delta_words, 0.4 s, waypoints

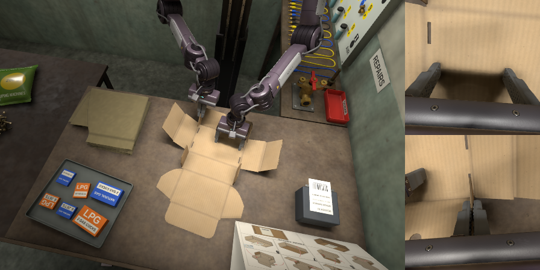R 17 776 529, -8 97 -21, -94 -1 34, 3. L 132 840 427, -8 97 -22, -94 0 34, 91. Base. Camera 857, 3 87 48, 100 -3 0

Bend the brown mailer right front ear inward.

R left 16 down 27 near 46 tipaway 7 tipright 3 open 2 L right 1 down 15 away 3 tipaway 1 open 1 B500500500
